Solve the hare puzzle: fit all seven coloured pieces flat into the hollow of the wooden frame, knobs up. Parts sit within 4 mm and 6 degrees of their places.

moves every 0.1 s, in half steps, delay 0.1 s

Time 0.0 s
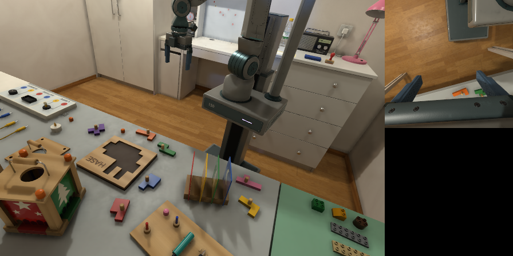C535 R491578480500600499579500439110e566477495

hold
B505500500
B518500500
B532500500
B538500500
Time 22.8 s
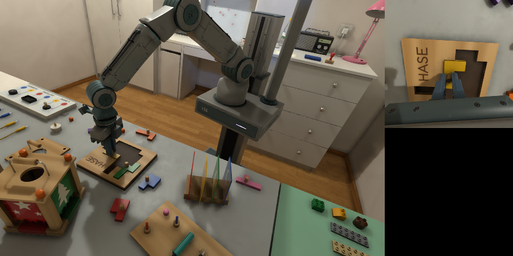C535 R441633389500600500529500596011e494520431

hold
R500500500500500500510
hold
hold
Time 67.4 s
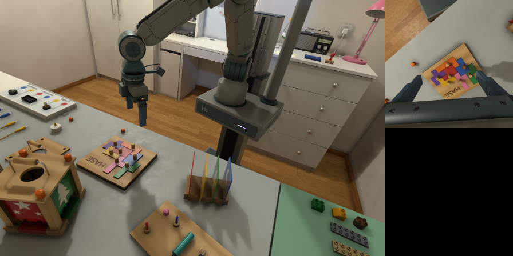C535 R462599400500600500555500417110e532495429

hold
hold
hold
hold
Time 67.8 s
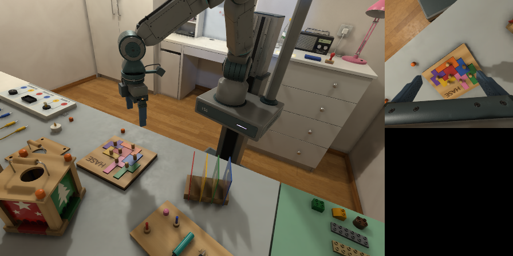C535 R462599400500600500555500417110e532495429

done
